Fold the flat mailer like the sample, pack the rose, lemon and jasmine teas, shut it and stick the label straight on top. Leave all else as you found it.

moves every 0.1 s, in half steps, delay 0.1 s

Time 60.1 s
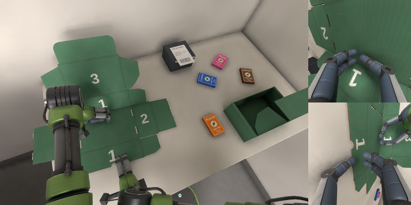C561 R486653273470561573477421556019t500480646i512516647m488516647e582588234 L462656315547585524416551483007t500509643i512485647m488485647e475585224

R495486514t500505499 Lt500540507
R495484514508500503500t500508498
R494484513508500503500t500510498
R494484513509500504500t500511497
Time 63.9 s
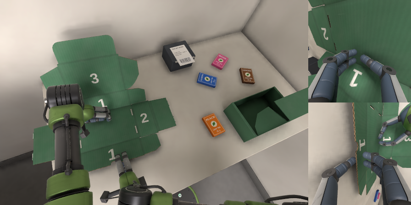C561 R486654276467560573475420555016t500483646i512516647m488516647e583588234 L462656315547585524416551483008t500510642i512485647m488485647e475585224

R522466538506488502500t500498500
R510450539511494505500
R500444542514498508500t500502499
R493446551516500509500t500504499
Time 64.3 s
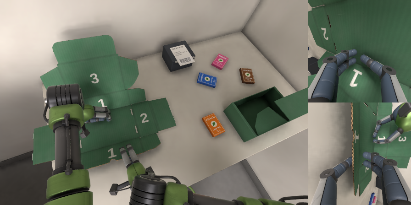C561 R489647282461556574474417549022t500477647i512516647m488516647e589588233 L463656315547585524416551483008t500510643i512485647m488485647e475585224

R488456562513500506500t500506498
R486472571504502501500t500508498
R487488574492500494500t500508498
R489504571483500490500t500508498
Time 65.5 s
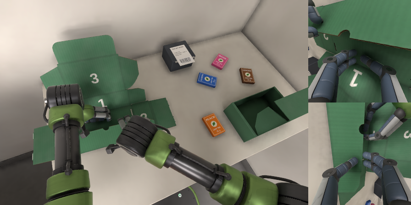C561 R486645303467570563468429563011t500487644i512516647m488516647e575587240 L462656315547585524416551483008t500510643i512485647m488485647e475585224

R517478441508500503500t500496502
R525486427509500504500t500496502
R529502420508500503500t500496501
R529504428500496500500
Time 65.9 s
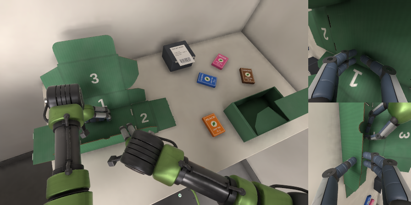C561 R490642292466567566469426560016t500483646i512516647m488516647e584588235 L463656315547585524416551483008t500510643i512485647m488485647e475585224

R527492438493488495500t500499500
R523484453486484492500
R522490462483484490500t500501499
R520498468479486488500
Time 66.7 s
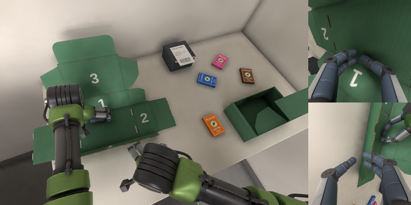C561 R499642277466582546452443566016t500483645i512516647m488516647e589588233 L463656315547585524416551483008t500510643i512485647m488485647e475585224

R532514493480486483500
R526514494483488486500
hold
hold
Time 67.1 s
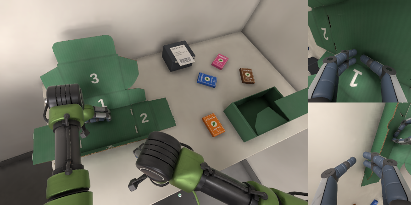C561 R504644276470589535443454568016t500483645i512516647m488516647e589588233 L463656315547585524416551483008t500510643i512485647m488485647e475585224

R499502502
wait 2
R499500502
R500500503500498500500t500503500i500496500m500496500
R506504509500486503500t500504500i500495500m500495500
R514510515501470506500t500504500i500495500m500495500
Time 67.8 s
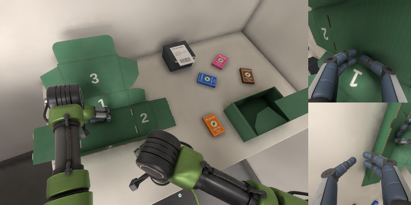C561 R504644276470589535442454567013t500485645i512514647m488514647e589588233 L463656315547585524416551483008t500510643i512485647m488485647e475585224

R519514521503460507500t500504500i500495500m500495500
R521514522503456507500t500504500i500495500m500495500
R521512522503454507500t500504501i500495500m500495500
R521512522503454507500t500504501i500495500m500495500
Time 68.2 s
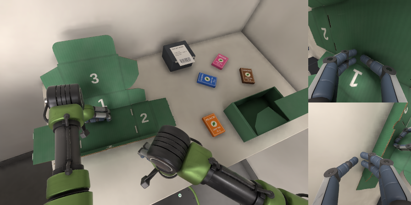C561 R507646279459587527430451552002t500489645i512508647m488508647e593588231 L463656315547585524416551483008t500510643i512485647m488485647e475585224

R523514523504454508500t500505500
R520514524504454508500t500508496i500493497m500493497
R521514522504454508500t500518490i500485493m500485493
R520514524503454507500t500525484i500479489m500479489
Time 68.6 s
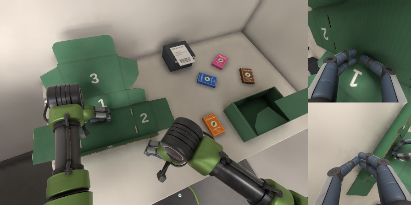C561 R511648282449584516421446530000t500495644i512503646m488503646e595587228 L463656315547585524416551483008t500510643i512485647m488485647e475585224

R520514524503456507500t500521487i500482490m500482490
R520514524503456507500t500514492i500488494m500488494
R520514524503454507500t500506497i500495497m500495497
R520512524504454508500t500500499i500499500m500499500
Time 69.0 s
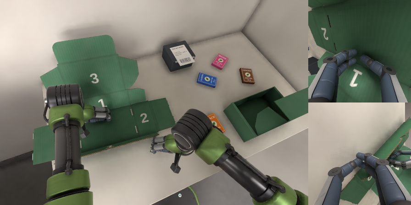C561 R515650286443582502419443508000t500498643i512501645m488501645e594587227 L463656315547585524416551483008t500510643i512485647m488485647e475585224

R519512525504454508500t500498501i500502501m500502501
R516512526503458507500t500498500i500501500
R500510544502470504500t500499500m500501500
R483506562500484503500
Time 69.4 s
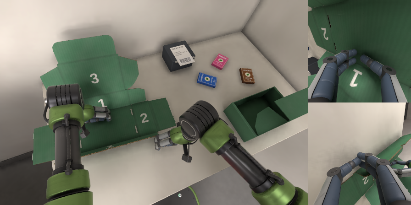C561 R518652290440579488422439485000t500495644i512503646m488503646e591588229 L463656315547585524416551483008t500510643i512485647m488485647e475585224

R470496577502492501500
R465486578500494500500
R456484572501494498500
R446486562501494498500
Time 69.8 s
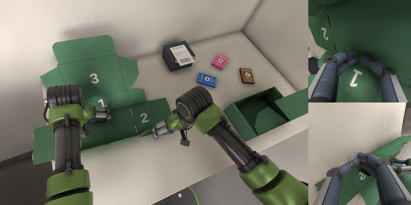C561 R514651302440578485424438480000t500495643i512503646m488503646e583587240 L463656315547585524416551483008t500510643i512485647m488485647e475585224

R435490547500494500500
R428494530500492500500
R429496514500492500500
R433500502500492500500
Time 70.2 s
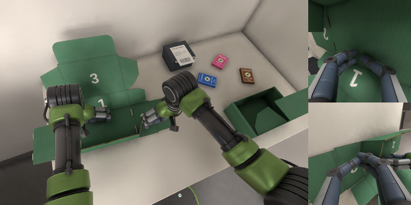C561 R503650309441578482425438477000t500495643i512503646m488503646e575586249 L463656315547585524416551483008t500510643i512485647m488485647e475585224

R443504491500492500500
R448506483500492500500
R454506475500492500500
R461508468498494499500
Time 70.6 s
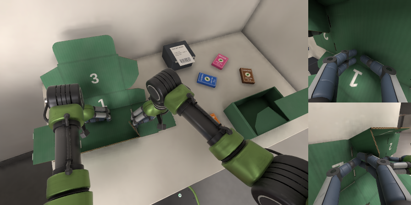C561 R493650308442578479426438473000t500495643i512503645m488503646e570584252 L463656315547585524416551483008t500510643i512485647m488485647e475585224

R468508465500496500500
R479508471
R506502502500502500500
R535492537500506500500
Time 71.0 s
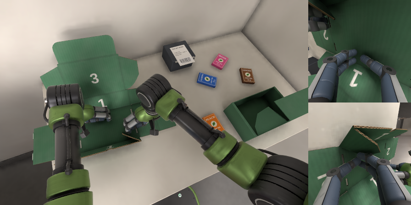C561 R489651303442579478427438472000t500495643i512502645m488503646e569584251 L463656315547585524416551483008t500510643i512485647m488485647e475585224

R559490549500510500500m500499500
R571492538500512500500
R584498516498510499500
R589502502500508500500
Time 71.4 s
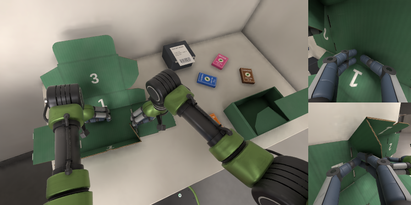C561 R499650309441578481425438476000t500495643i512503646m488503646e574585250 L463656315547585524416551483008t500510642i512485647m488485647e475585224

R567504496
hold
R508500499
hold
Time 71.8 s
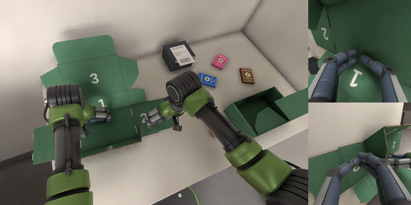C561 R509650309440578483425438478000t500495643i512503646m488503646e579587245 L463656315547585524416551483008t500510643i512485647m488485647e475585224

hold
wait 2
R498502503
R497502505
R495502504
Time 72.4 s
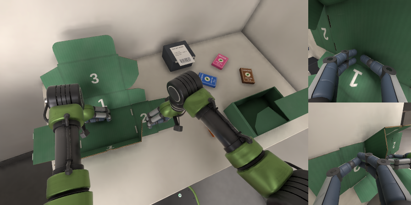C561 R509650309440578483425438478000t500495643i512503646m488503646e579587245 L463656315547585524416551483008t500510643i512485647m488485647e475585224

R496502502
hold
hold
R516484536505500486500
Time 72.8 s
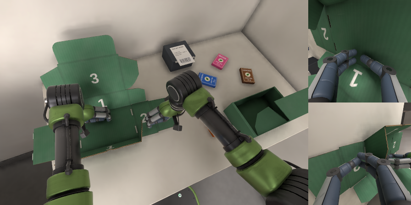C561 R509650309440578483425438478000t500495643i512503646m488503646e579587246 L463656315547585524416551483008t500510643i512485647m488485647e475585224

R531468571509498477500
R527466604515500476500
R510480617518502481500
R493494625520506489500
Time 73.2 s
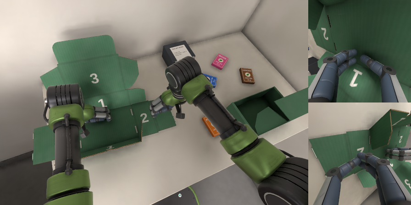C561 R513646324450586489418449474000t500495644i512503646m488503646e574585254 L463656315547585524416551483008t500510642i512485647m488485647e475585224

R480504625522506496500
R471510624523506506500
R466516618522506513500
R458522598522504525500
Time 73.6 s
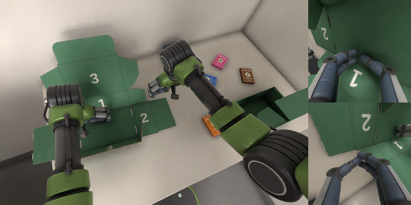C561 R509647345449586501418451470000t500495644i512503646m488503646e567580267 L463656315547585524416551483008t500510642i512485647m488485647e475585224

R451530573520502534500
R447536536518498540500
R451536504516496540500
R476528454509496529500
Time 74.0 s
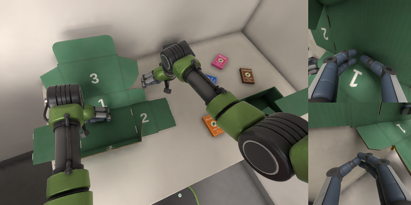C561 R501652355432573509430439464000t500495644i512503646m488503646e566578271 L463656315547585523416551483008t500510642i512485647m488485647e475585224

R501514415i500499500
R515494403490496500500
R516482408476494493500
R501474422467492484500
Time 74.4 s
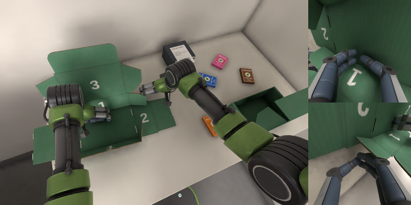C561 R502652341429570505433434465000t500495644i512502646m488503646e572583260 L463656315547585524416551483008t500510642i512485647m488485647e475585224

R486476426465492480500t500501500
R468480434465492477500
R454486441468492480500
R446492455477496484500
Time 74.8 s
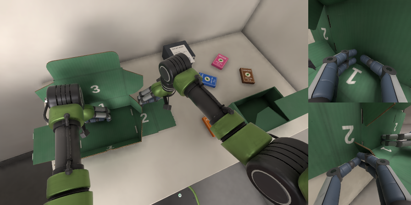C561 R498649329438577487427436475000t500495644i512502646m488503646e568582261 L463656315547585524416551483008t500510642i512485647m488485647e475585224

R445498464487500491500
R446502476495504497500
R447506485498506499500
R447510495500508500500
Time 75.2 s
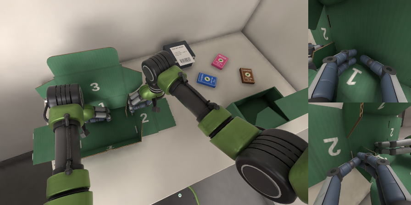C561 R489649324440579484424438479000t500495644i512502646m488502646e563579264 L463656315547585524416551483008t500510642i512485647m488485647e475585224

R451512504500508500500
R455512512
R466510513
R506498502500498500500t500501500
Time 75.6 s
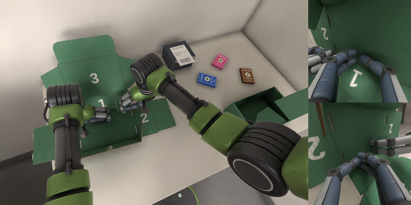C561 R482651325440579486424438482000t500495644i512502646m488502646e557576267 L463656315547585524416551483008t500510642i512485647m488485647e475585224

R549488493500494500500t500500499
R576486497500490500500t500500499
R581490510502488501500t500500499
R579498534508494506500t500500501
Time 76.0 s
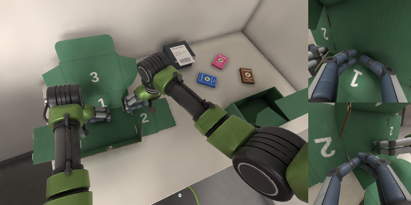C561 R492648325440578483425438478000t500494643i512502646m488502646e564580264 L463656315547585524416551483008t500510642i512485647m488485647e475585224

R577506547515500510500
R554508538513502509500t500501500
R529506521
hold
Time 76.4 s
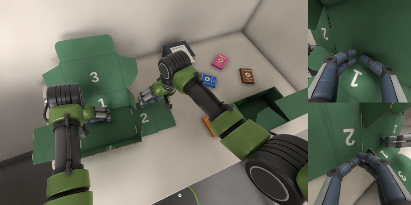C561 R502649331436576488428436474000t500495644i512503646m488503646e570582261 L463656315547585524416551483008t500510642i512485647m488485647e475585224

hold
hold
R537490509495504507500
R577480515491508516500t500497500i500503500m500503500
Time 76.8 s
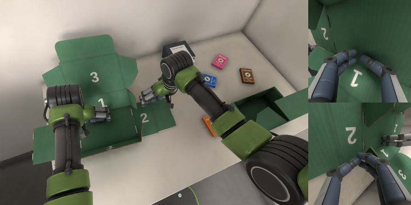C561 R503649331436576488428435474000t500495644i512503646m488503646e571582261 L462656315547585524416551483008t500510642i512485647m488485647e475585224

R611482512488512521500t500491501i500509501m500509501
R623492503487512522500t500488502i500513501m500513501
R623508492484512523500i500511501
R614520485485510521500
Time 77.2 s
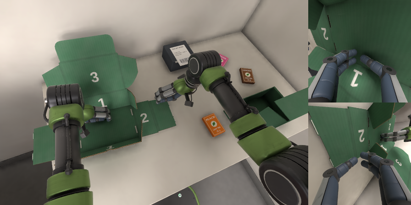C561 R523647333426566487436425485012t500484645i512513647m488513647e580585256 L463656315547585524416551483008t500510642i512485647m488485647e475585224

R576538485490508515500
R532550489
R497544493
R482526495t500501500
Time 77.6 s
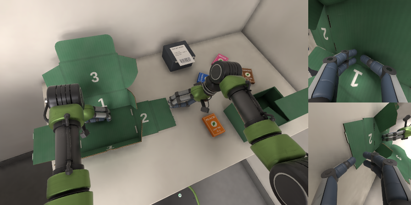C561 R533653330421560487441420490016t500482646i512516647m488516647e583585254 L463656315547585524416551483008t500510642i512485647m488485647e475585224

R477510494
R476504493
R482502495t500499500
hold
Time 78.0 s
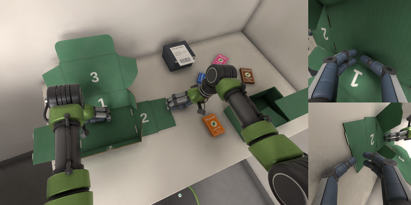C561 R530654330421561488440420490016t500483645i512516647m488516647e582585254 L463656315547585524416551483008t500510642i512485647m488485647e475585224

hold
hold
R486502495
R483502496t500501501
R482496495
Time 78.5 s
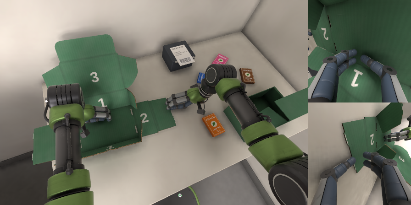C561 R530654330422561488440421490017t500482645i512516647m488516647e582585254 L463656315547585524416551483009t500511642i512485647m488485647e475585224

R482492495
R483488496499500504500t500503500
R485486494498500506500t500506500
R486484495497500508500t500508499
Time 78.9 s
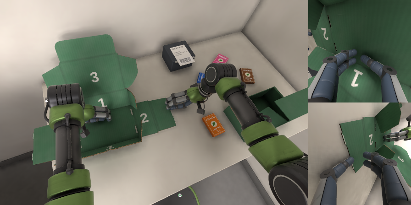C561 R530653330422561488440421490022t500477647i512516647m488516647e582586253 L463656315547585523416551483009t500511642i512485647m488485647e475585224

R486484495498500510500t500511498
R485484497t500512497
R483484496498500510500t500514496
R481484496t500514496
